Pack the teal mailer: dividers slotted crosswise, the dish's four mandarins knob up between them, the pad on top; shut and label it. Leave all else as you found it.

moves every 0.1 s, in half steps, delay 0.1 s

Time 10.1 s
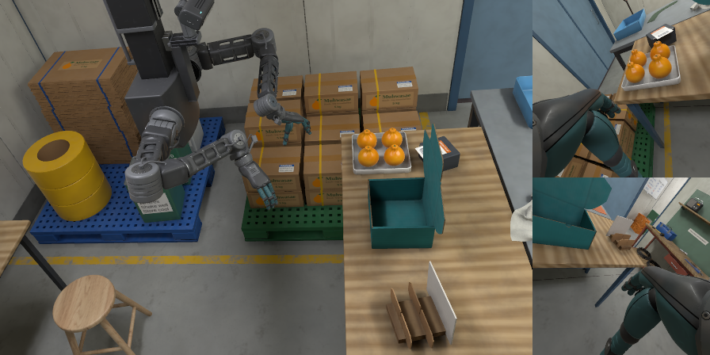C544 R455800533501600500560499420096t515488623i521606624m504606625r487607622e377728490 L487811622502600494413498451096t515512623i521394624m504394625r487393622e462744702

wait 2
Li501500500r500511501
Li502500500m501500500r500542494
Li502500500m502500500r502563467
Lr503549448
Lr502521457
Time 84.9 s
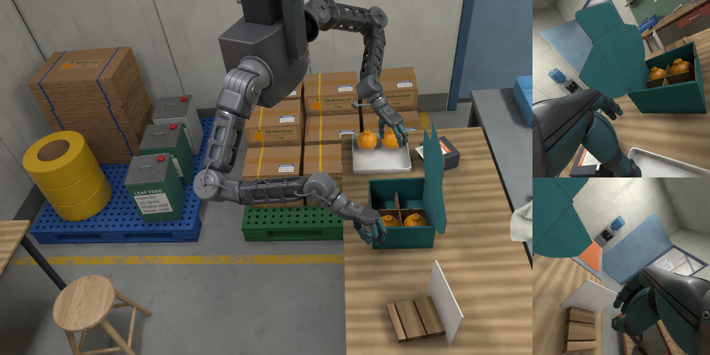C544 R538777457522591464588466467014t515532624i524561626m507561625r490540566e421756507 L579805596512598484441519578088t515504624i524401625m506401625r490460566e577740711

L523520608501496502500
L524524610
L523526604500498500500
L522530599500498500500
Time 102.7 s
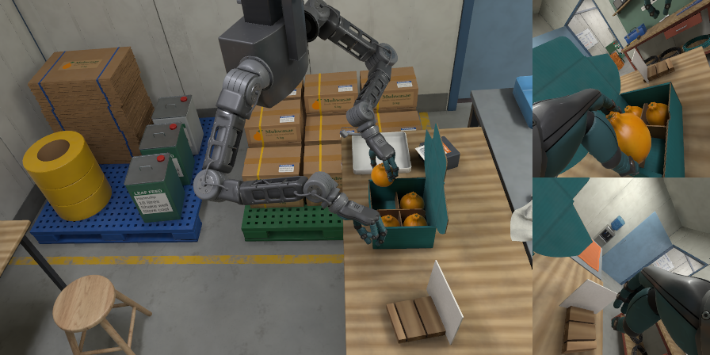C544 R538777456521591464588466467014t515532624i524561626m507561625r490540566e421756507 L562801544510598485446518582072t515497625i523408627m506412626r490457556e578756660

L502500477
hold
hold
L503524501
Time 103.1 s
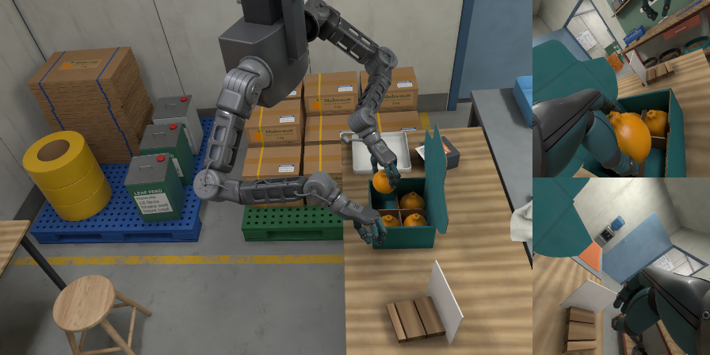C544 R538777457521591464588466467014t515532624i524561626m507561625r490540566e421756507 L562801539510598484447519583072t515497625i523408627m506412626r490457556e577756653

L506550501
L504570502
L501572502e482520502
L498576501e480520498
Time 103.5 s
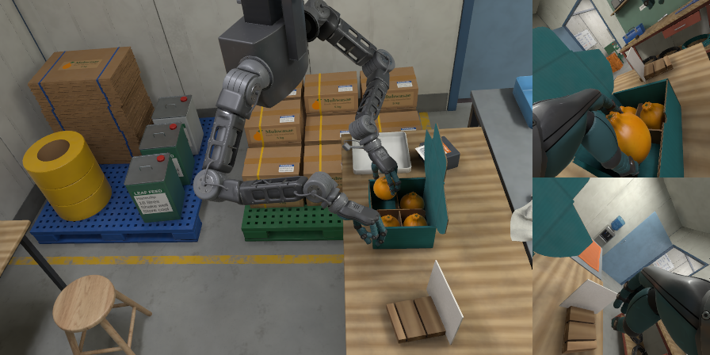C544 R538777457521591464588466467014t515532624i524561626m507561625r490540566e421756507 L563811539510598484447519583072t515497625i523408627m506412626r490457556e575759654

L500574500e479520497
L500568500e479518497
L500558500e482516495
L500546500
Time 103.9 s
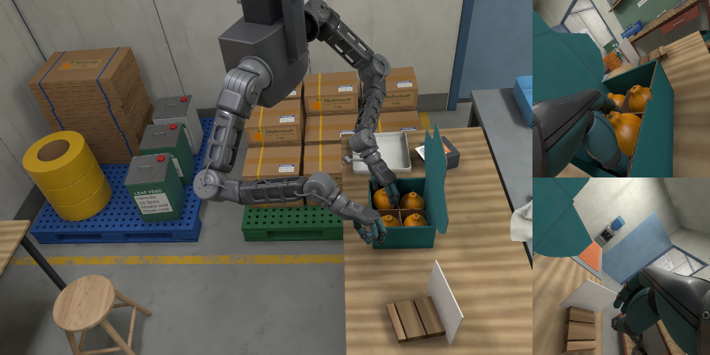C544 R538777457521591464588466467014t515532624i524561626m507561625r490540566e421756507 L563826539510598484447519583072t515497625i523408627m506412626r490457556e571763653

L500536500
L500520500
hold
hold
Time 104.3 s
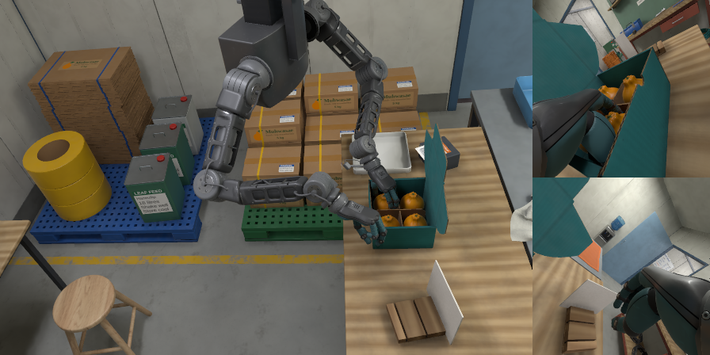C544 R538777457521591464588466467014t515532624i524561626m507561625r490540566e421756507 L563832539511598484447519583072t514497625i523408627m506412626r490457556e568766653

hold
L500502500t500494500m500507499
Lt500501500m500501500
Lt500502500i500498500m500498500
L498500501t500503500i500497500m500497500
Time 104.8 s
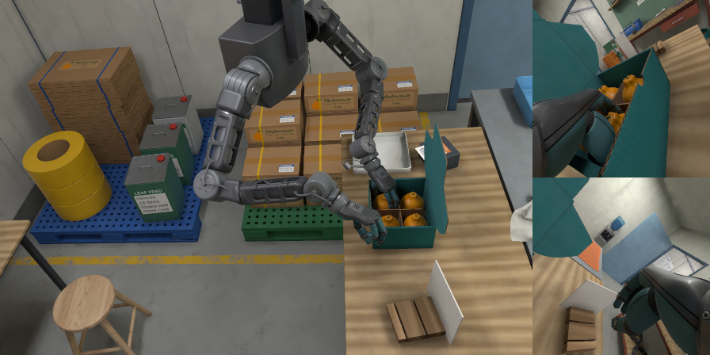C544 R538777457521591464588466467014t515532624i524561626m507561625r490540566e421756507 L563833539511598484447519583074t514498625i523408627m506412626r490457556e568766653

Li500501500
Li500505500
Lm500499500
hold
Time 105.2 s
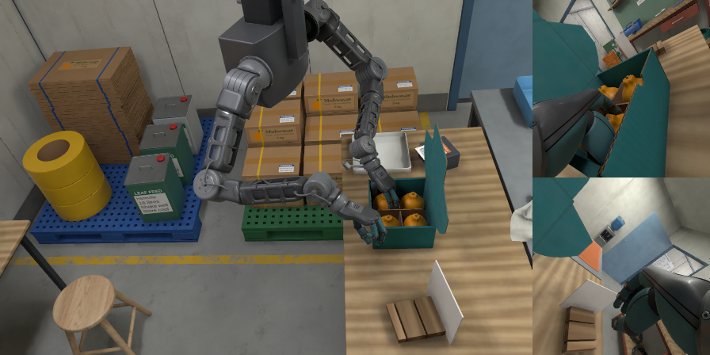C544 R538777456521591464588466467014t515532624i524561626m507561625r490540566e421756507 L563833539510598484447519583078t514502625i523409627m506408626r490457556e568766653

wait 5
L498484501t500499500i500502499
L498466504t500499501
L499440503
L503424501i500499500m500499500e528476503
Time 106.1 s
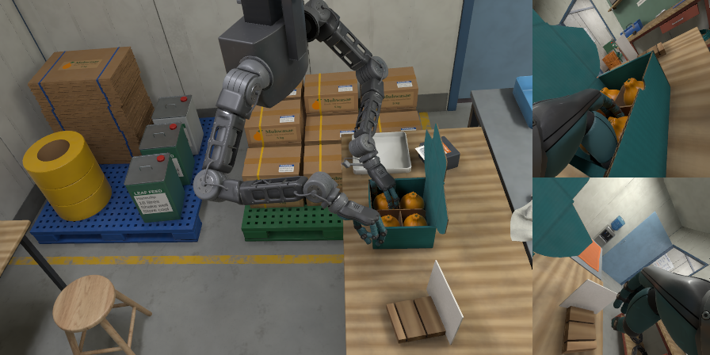C544 R538777456521591464588466467014t515532624i524561626m507561625r490540566e421756507 L562829539510598484447519583077t514501625i523411626m506408626r490457556e569765654

L504408500t501502499i500495500m500494500r500502505e533468503
L508406509i500493500m500494500r500503506e532468510
L516420533496500500500t501503499i500494499r500503507e530474540
L526440557490500499500i500496500r500501505e529478572
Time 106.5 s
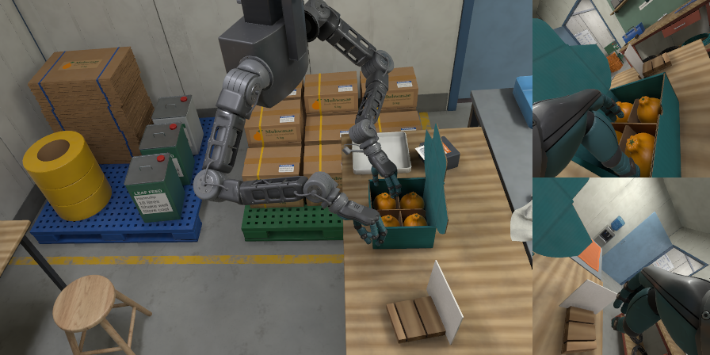C544 R538777456522591464588466467014t515532624i524561626m507561625r490540566e421756507 L563812540511598483447520582083t514502625i523406626m506403626r490459560e575760655

L538458580485502498500i500498500r500500504e525478603
L543470591483502499500t500501500i500499500e519476620
L545476597483502499500e509470627
L546476599482502497500e500464628
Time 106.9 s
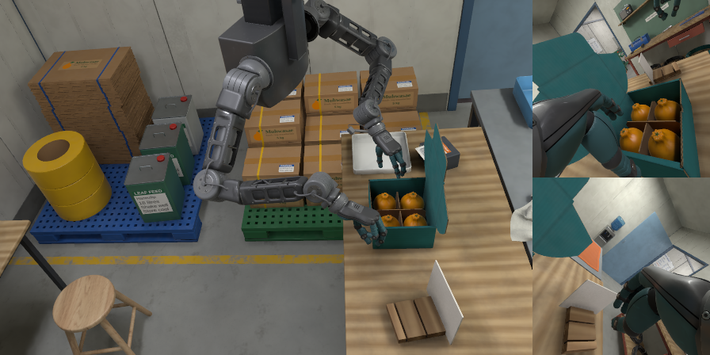C544 R538777456522591464588466467014t515532624i524561626m507561625r490540566e421756507 L570802554511596474448528581087t515504624i523402626m506402626r490460566e580755674

L546476599482502497500e492454626
L545478597483502499500
L546474596483502499500
L546476596483502496500
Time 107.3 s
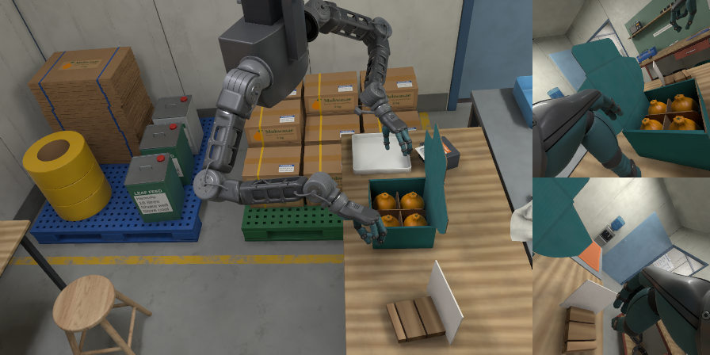C544 R538777457522591464588466467014t515532624i524561626m507561625r490540566e420756507 L580796574512592462450539577088t515505624i523402626m506402626r490460566e579746700

L547476598482502497500
L543478591483502499500
L527486558490502499500
hold
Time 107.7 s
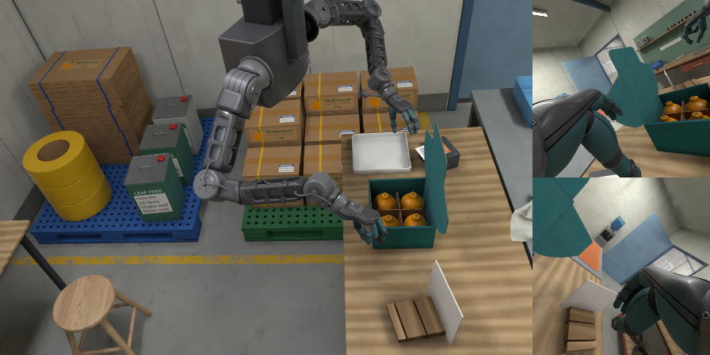C544 R538777457522591464588466467014t515532624i524561626m507561625r490540566e421756507 L590791593513586451451549573088t515505624i523402626m506402626r490460566e572734721

hold
hold
L499500503
R499500503 L498500504
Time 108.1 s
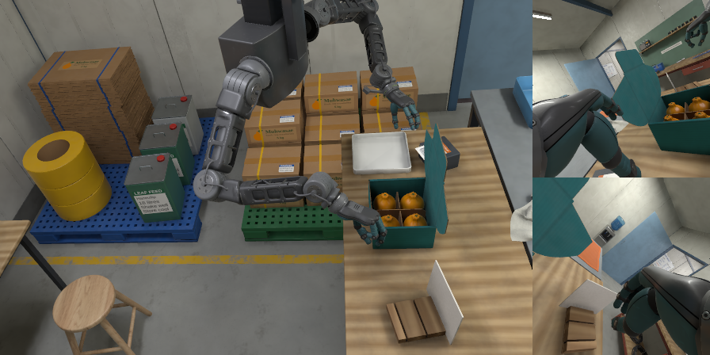C544 R538777456521591464588466467014t515532624i524561626m507561625r490540566e421756507 L591791595513585450452550572088t515505624i523402626m506402626r490460566e570732723

L493500504500498500500 B503501498
R496502505 L490500506 B505502496
R496500505499498498500 L488500507500498500500 B508504494
R495500508500496500500 L484500512500498500500 B509505494
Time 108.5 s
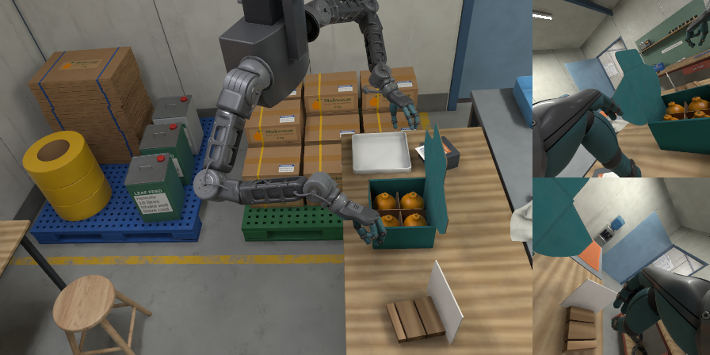C544 R538777456521591464588466467014t515532624i524561626m507561625r490540566e421756508 L590791595513585450452550572088t515505624i523402626m506402626r490460566e571732723

R494500509500496500500 L476500515500496500500 B511505493
R494498509500496500500 L476500515500496500500 B512505492
R492500510 L472500515500496500500 B513507490
R493500511500496500500 L474500519500496500500 B514508489
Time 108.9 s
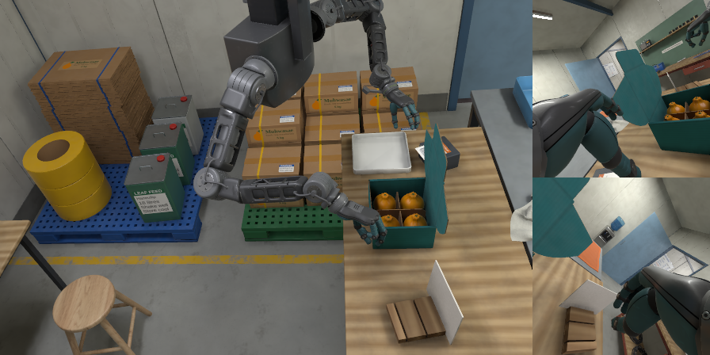C544 R538777456522591464588466467014t515532624i524561626m507561625r490540566e421755509 L590791595513585450451550572088t515505624i523402626m506402626r490460566e576731723

R494502513502496499500 L472500520500496500500 B515507489
R493498507500496500500 L472500515500496500500e496488509 B515507489
R491500508500496500500 L469500515500496500500 B514508490
R491502513500496500500 L472500520500496500500 B514508490
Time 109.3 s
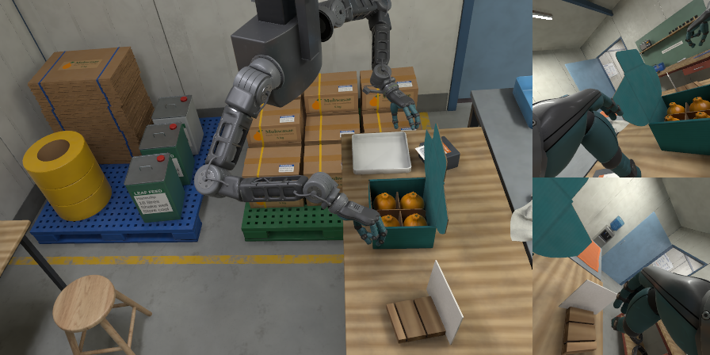C544 R538777456522591464588466467014t515532624i524561626m507561625r490540566e421754511 L591791595513585449452550572088t515505624i523402626m506402626r490460566e584729721

R492502510500496500500 L471500518500496500500 B513508490
R492496505500496500500 L475500513500496500500 B512507491
R494500509 L478500514 B511506492
R494500506500496500500 L480500510500498500500 B510505493
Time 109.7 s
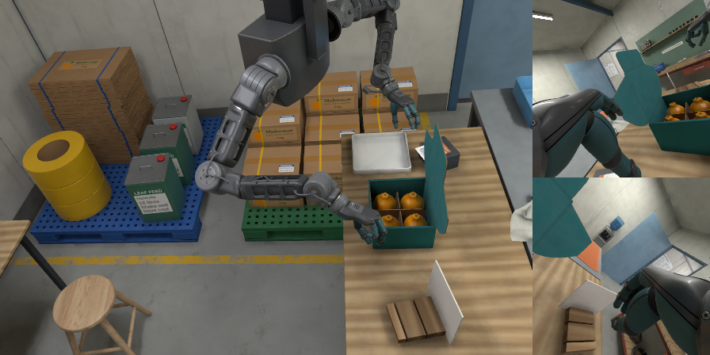C544 R538777457522591464588466467014t515532624i524561626m507561625r490540566e422753513 L591790596513585449452550572088t515505624i523402626m506402626r490460566e592728720

R496500505 L484500508500498500500 B508505494
L488502507 B505504496
R498500504 L492502505 B503502497
hold
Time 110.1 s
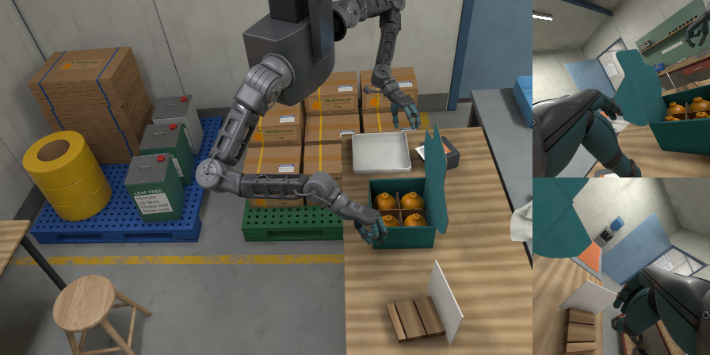C544 R539777457522591464588465467014t515532624i524561626m507561625r490540566e423752514 L591791596513585449452550572088t515505624i523402626m506402626r490460566e597728719

hold
hold
hold
hold
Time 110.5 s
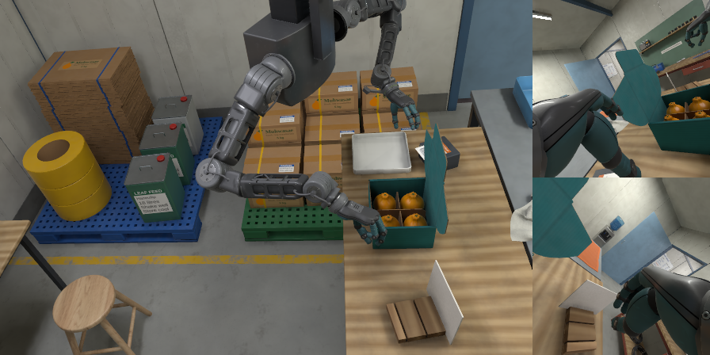C544 R538777457522591464588466467014t515532624i524561626m507561625r490540566e423752515 L591791595513585449452550572088t515505624i523402626m506402626r490460566e598728718

R537510484498490508500t500495500i500504500m500505500
R573522470496480517500i500505500
R593522456496474519500e591484426
R589526458496474519500e602502448
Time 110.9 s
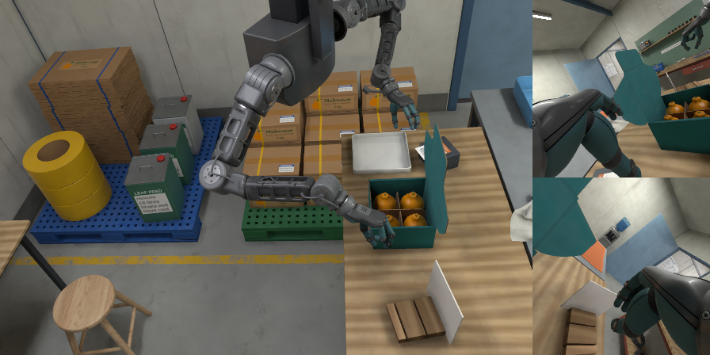C544 R545779454519591464592470473021t515529624i524565625m507565625r490540566e429749507 L591791595513585449452550572088t515505624i523402626m506402626r490460566e597728718

R588530463497474521500e610512461
R591528461496474519500e618512470
R593526460496474519500
R591526461496474519500
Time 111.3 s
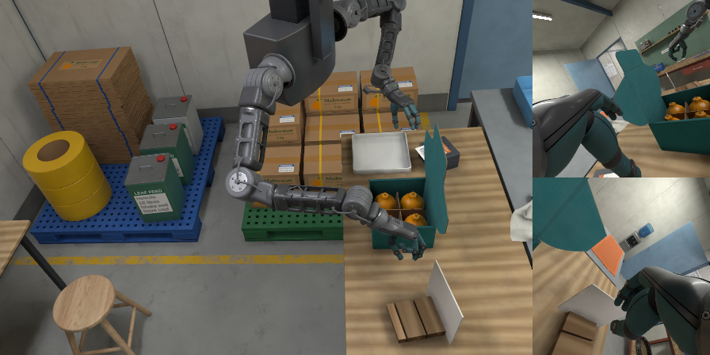C544 R563785445512593465598484491024t515528624i524566626m507566625r490540566e451751498 L591791595513585449452550572088t515505624i523402626m506402626r490460566e598728718

R590526462494474520500
R585524466495476518500
R554514478496484512500
R521506492
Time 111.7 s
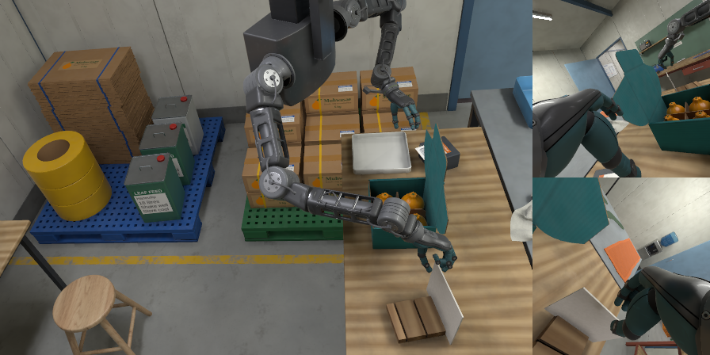C544 R581790437506593463600498510024t515528624i524566626m507566625r490540566e477749495 L591791595513585449452550572088t515505624i523402626m506402626r490460566e598728718

hold
hold
R515522493497502507500
R526544486497502514500
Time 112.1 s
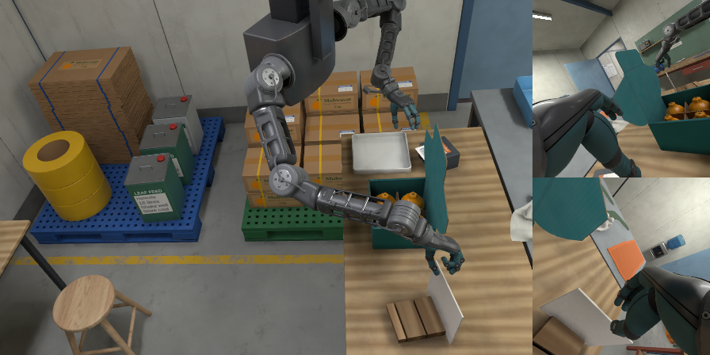C544 R583791436504593463599500512024t515528624i524566626m507566625r490540566e482748495 L591791595513585449452550572088t515505624i523402626m506402626r490460566e598728718

R525554484
R510548482
R497550481498500501500
R498544482
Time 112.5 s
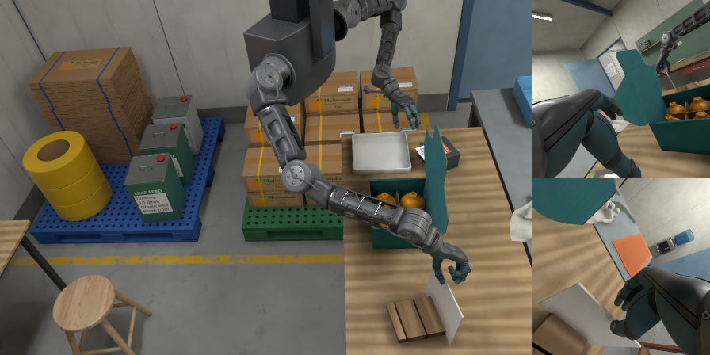C544 R587801432498592462599507512024t515528624i524566626m507566625r490540566e492747497 L591791595513585449452550572088t515505624i523402626m506402626r490460566e598728718

R502528489
hold
hold
hold
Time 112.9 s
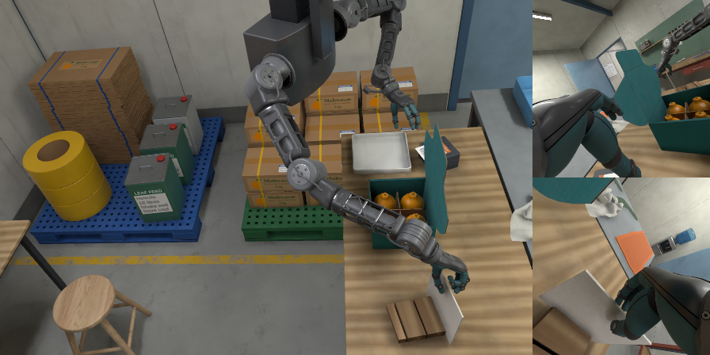C544 R587807430498592461599507512024t515528624i524566626m507566625r490540566e495746499 L591791595513585449452550572088t515505624i523402626m506402626r490460566e598728718

Rt500505500i500494500m500495500
hold
Rt500505500i500494500m500494500
Rt500504500i500494500m500494500
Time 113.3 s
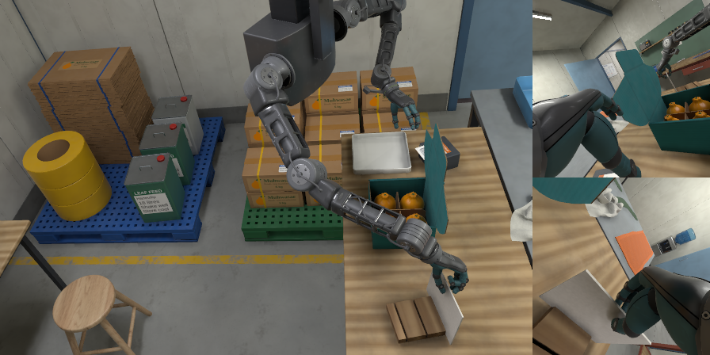C544 R587806430498592461599507512015t515532624i524561626m507562626r490540566e495747499 L591791595513585449452550572088t515505624i523402626m506402626r490460566e598728718

Rt500504500i500494500m500494500
Rt500504500i500494500m500494500
Rt500504500i500494499m500494499
Rt500504500
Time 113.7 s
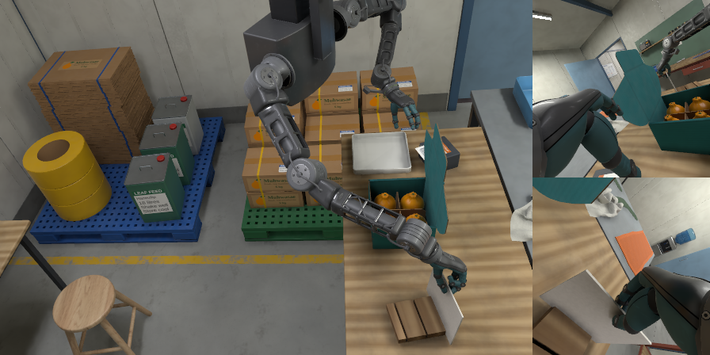C544 R587807430498592461599507512003t515536624i524554626m507554626r490540566e495747499 L591791595513585449452550572088t515505624i523402626m506402626r490460566e598728718

Rt500502499i499498499m500499499
Rt501506498i499497499m499498499r500500498
Rr500500497
Rt501506498m500497499r500500497
Rr500500497
Rr500500497
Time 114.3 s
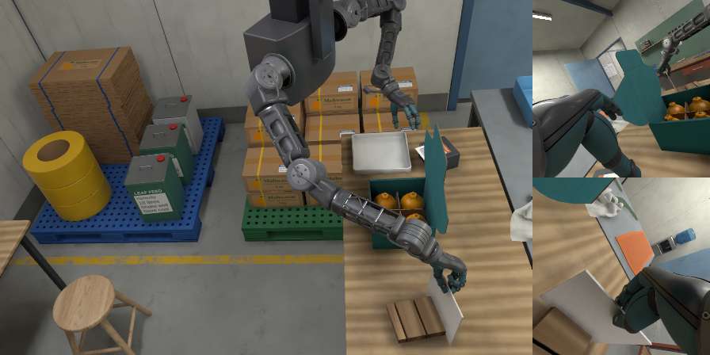C544 R587807430498592461599507512001t515537624i524553626m507553625r490540563e495747499 L591791595513585449452550572088t515505624i523402626m506402626r490460566e598728718

hold
R500494500
R501464502r500501499
R500432507
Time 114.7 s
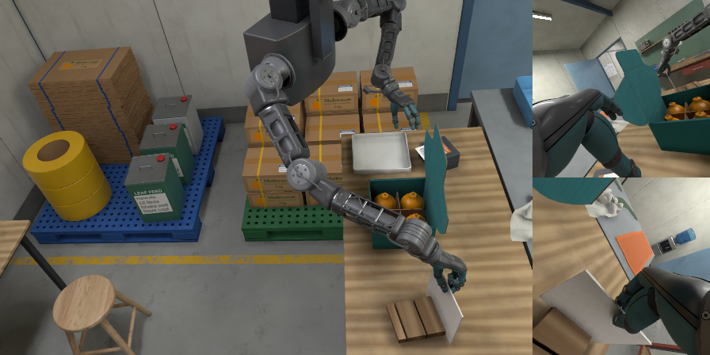C544 R587806430498592461599507512001t515537624i524553626m507553625r490540560e495747499 L591791595513585449452550572088t515505624i523402626m506402626r490460566e598728718

R489416524500502493500
R471418544500504486500
R458424562502504480500
R457424567501504478500
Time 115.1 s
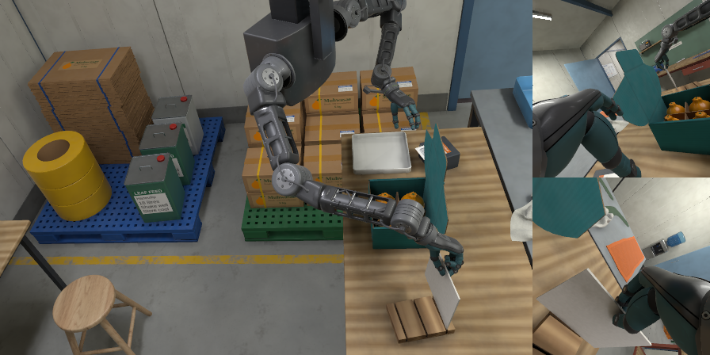C544 R584789436504592461600500510001t515537624i524553626m507553626r490541560e484748496 L591791595513585449452550572088t515505624i523402626m506402626r490460566e598728718

R459430573501504478500
R459436578501502478500
R460448582502502477500
R462456586501504476500
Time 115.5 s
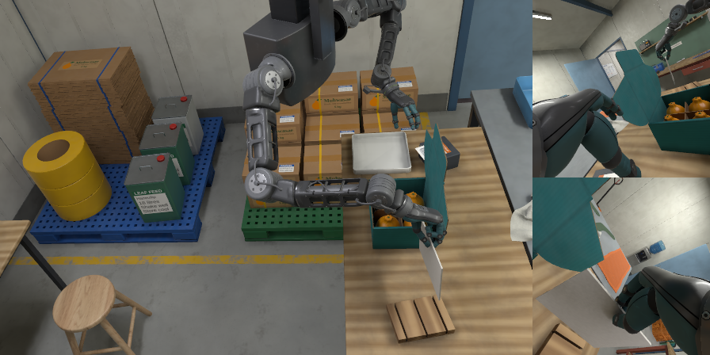C544 R576776452517590461599485508001t515537624i524553626m507553626r490541560e463750496 L591791595513585449452550572088t515505624i523402626m506402626r490460566e598728718

R462468590502506473500
R464476593501506468500
R465484595501504468500
R466492600501504468500
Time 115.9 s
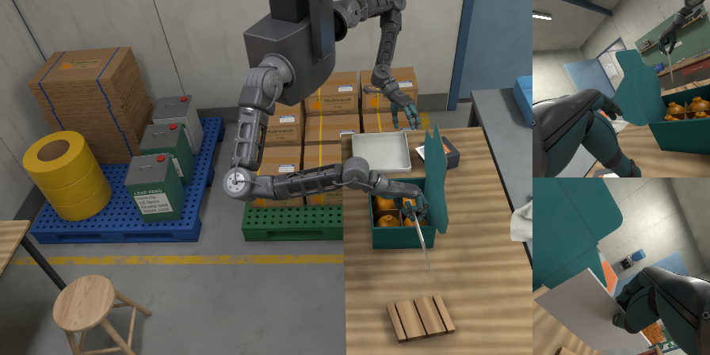C544 R569769471533585460594465504001t515537624i524553626m507553626r490541560e445752501 L591791595513585449452550572088t515505624i523402626m506402626r490460566e598728718

R467498601501506468500
R469504600501506468500
R472510594501506468500
R474518590501506468500
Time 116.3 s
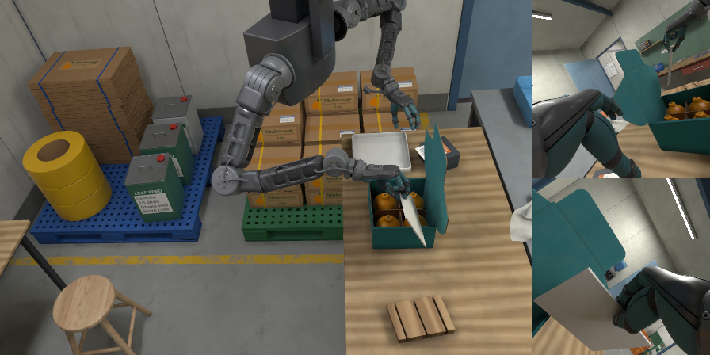C544 R564768491550576459584445500001t515537624i524553626m507553626r490541560e432762518 L591791595513585449452550572088t515505624i523402626m506402626r490460566e598728718

R478532592501506471500
R482546594500504474500
R487562591501504476500
R492572585501504476500
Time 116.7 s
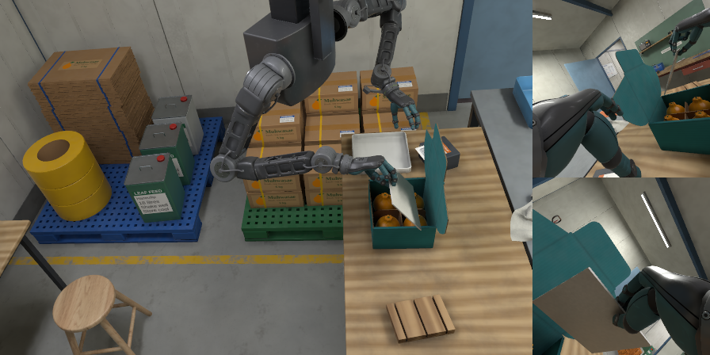C544 R560774510563565458571429497001t515537624i524553626m507553626r490541560e426773549 L591791595513585449452550572088t515505624i523402626m506402626r490460566e598728718

R496578583501504476500
R498574575501504478500
R498548549500502486500
R500518519
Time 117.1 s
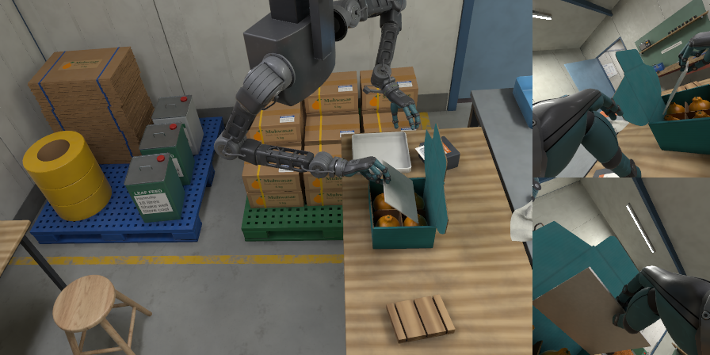C544 R559789526571554456558419494001t515537624i524553626m507553626r490541560e427774579 L591791595513585450452550572088t515505624i523402626m506402626r490460566e598728718

hold
hold
R512530497494496487500
R522558493488494474500
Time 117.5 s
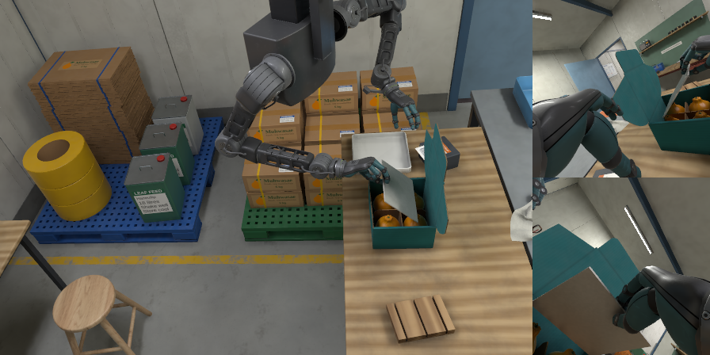C544 R560790527573553456556418495001t515537624i524553626m507553626r490541560e428773582 L591791595513585449452550572088t515505624i523402626m506402626r490460566e598728718

R522568493490496476500
R512558497496498486500
R499552498502500499500
R490550499505500508500
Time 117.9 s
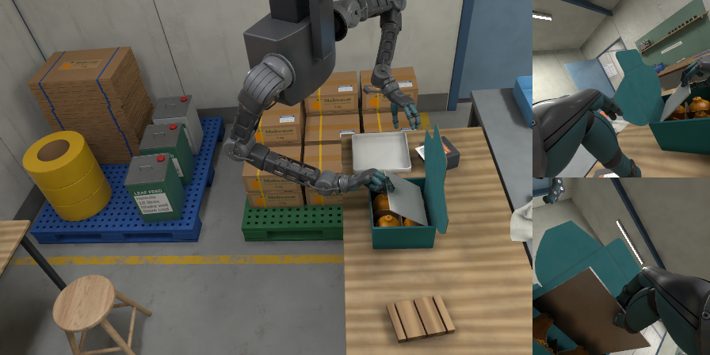C544 R564802526580539455544410501001t515537624i524553626m507553626r490541560e435777580 L591791595513585449452550572088t515505624i523402626m506402626r490460566e598728718

R486546500508500516500
R481542500509500518500
R486526500506502513500
hold
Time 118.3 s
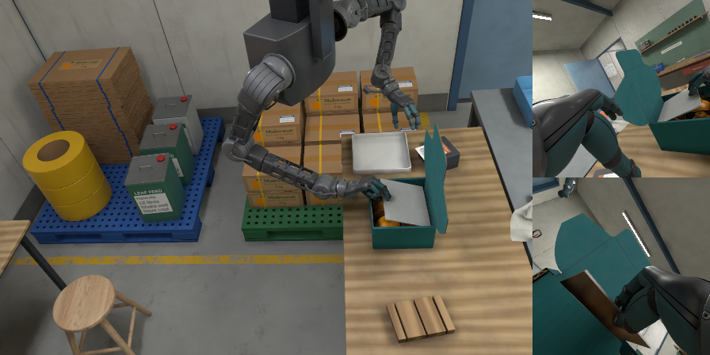C544 R560811526576549457553415497001t516536624i524553626m507552625r490541560e434777579 L591791595513585449452550572088t515505624i523402626m506402626r490460566e598728718

hold
Rt499506498r500501499
R500500500499500503500t499505499i499497499m500499500
R503500501500500507500t500502500i500499500r500499500
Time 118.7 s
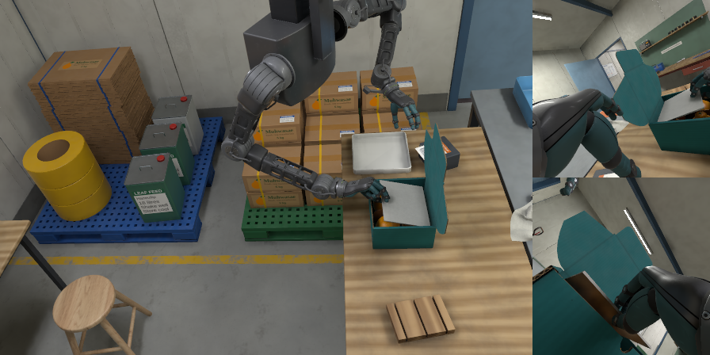C544 R560812526575550457554416496002t516536624i524553626m507552625r490542559e433777580 L591791595513585449452550572088t515505624i523402626m506402626r490460566e598728718

R504498500501500513500t500499500i500501500m500501500r500499501
R504498500502500518500t500497500i500503500m500504500
R503498498502500518500t500496499i500506500m500506500
R503498501502500518500t500487499i501514500m500515500r500500503
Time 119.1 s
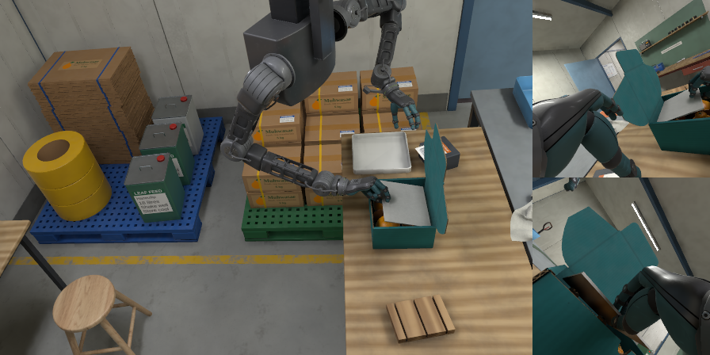C544 R561812526570558457562422495007t516533625i524555626m507554625r490541560e432776579 L591791595513585449452550572088t515505624i523402626m506402626r490460566e598728718

R503498501500500519500t499489499i500513499r500499504
R503500501501500521500t499493500i499508500r500499505
R502502499501500523500
R502502499502500525500r500500502
